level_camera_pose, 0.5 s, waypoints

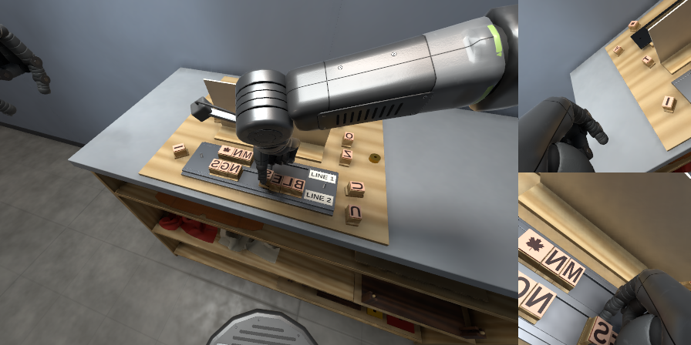R 12 360 292, -6 99 -16, 32 17 93, 14, tips 16 26 124, 16 67 125, 7 45 63, -10 43 56, -22 41 51. L -354 165 288, 0 100 0, -29 0 -96, 25, tips 15 -19 124, 15 -75 125, 6 -43 74, -10 -40 66, -21 -39 59. Base. Head 7 42. Camera 1271, -1 78 63, 100 2 0
R503590323494599484532517593014t500500500i500500500m500500500r500500500l500500500 L411541322500600500471500404025t500500500i500500500m500500500r500500500l500500500 B500500500 E500500

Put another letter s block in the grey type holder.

R503591323496599489533512594000t501510498i501489497r500500499l501499501
